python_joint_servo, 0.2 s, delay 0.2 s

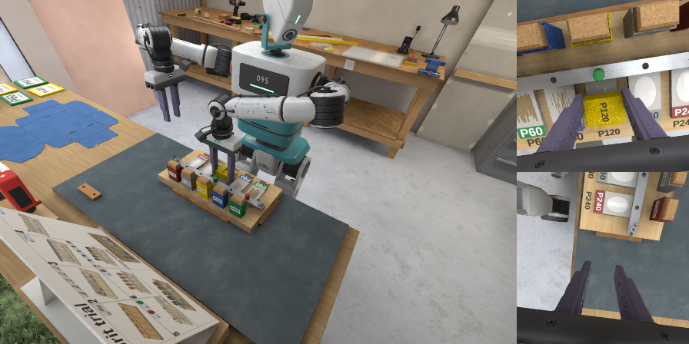R joints 112 58 -88 118 110 -102 -27, 371 -241 1051, 0 1 -100, 100 -1 0, 37. L joints 105 14 -106 102 102 -76 84, 396 9 915, 1 0 -100, -2 -100 0, 59. Torso joints 347. Base. Camera 923 427 1512, -67 -35 -65, -52 85 8
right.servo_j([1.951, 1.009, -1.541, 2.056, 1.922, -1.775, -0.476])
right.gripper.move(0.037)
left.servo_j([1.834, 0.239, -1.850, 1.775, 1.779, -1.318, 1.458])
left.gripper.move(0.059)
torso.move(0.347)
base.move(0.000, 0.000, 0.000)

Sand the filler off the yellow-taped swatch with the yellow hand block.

right.servo_j([1.952, 1.009, -1.540, 2.057, 1.923, -1.776, -0.475])
left.servo_j([1.826, 0.238, -1.848, 1.761, 1.771, -1.324, 1.451])
left.gripper.move(0.049)
